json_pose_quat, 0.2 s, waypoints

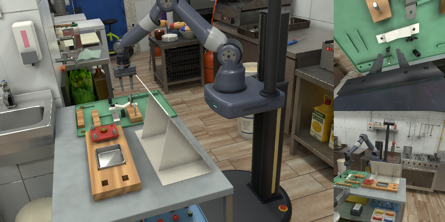R 519 -273 956, 1 1 -100, 100 1 1, 40. Base. Camera 713 1295 1556, -22 -87 -43, -95 28 -8
{"arm": {"position": [0.519, -0.273, 0.956], "rotation": [0.001, -0.705, -0.709, -0.004], "gripper": 0.040}, "base": [0.000, 0.000, 0.000]}

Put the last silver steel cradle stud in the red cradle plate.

{"arm": {"position": [0.507, -0.307, 0.937], "rotation": [-0.002, -0.705, -0.709, -0.003]}}
